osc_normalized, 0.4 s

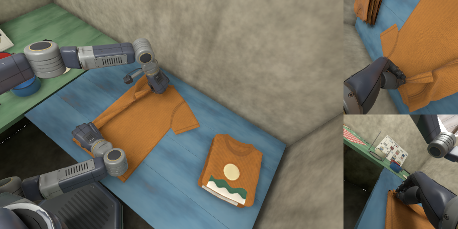R 305 68 815, 4 58 -81, 5 81 58, 0, tips 14 41 124, 22 51 126, 2 49 125, -13 47 122, -28 49 109. L 659 -3 841, 27 43 -86, -6 90 43, 0, tips 14 -39 125, 21 -51 126, 4 -51 125, -12 -47 122, -27 -49 109. Base. Camera 214 -353 1531, 48 25 -84, 60 -79 11

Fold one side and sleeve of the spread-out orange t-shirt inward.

[0.005, -0.027, -0.042, 0.096, -0.001, -0.002, 1.00, 0.000, 0.000, 0.000, 0.000, 0.000, 0.000, 0.000, 0.000, 0.000, 0.000, 0.000, 0.000, 0.000, 0.000, 0.000, 0.002, -0.084, -0.149, 0.123, -0.067, -0.131, 1.00, 0.000, 0.000, 0.000, 0.000, 0.000, 0.000, 0.000, 0.000, 0.000, 0.000, 0.000, 0.000, 0.000, 0.000, 0.000, 0.000, 0.000, 0.000]
